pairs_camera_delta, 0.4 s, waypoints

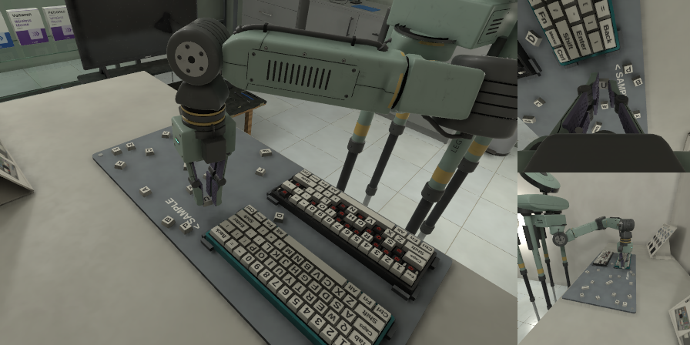R -93 36 549, -8 78 62, -87 25 -43, 15. Camera 440, 8 -78 -62

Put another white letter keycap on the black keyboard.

position x=+114 y=+5 z=-6 rotation rx=-2.8 ry=+26.9 rz=+21.5 grip=-2
